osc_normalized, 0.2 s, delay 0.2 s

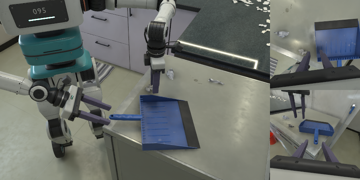R 487 170 63, 22 82 -53, 97 -26 0, 62. L 415 392 89, 1 0 -100, 98 -19 1, 43. Camera 1060 128 728, -70 19 -69, 28 96 -2

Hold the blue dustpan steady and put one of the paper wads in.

[0.029, 0.111, -0.050, 0.000, 0.000, 0.000, 0.02, -0.092, 0.086, -0.008, 0.003, 0.002, 0.234, 0.03]
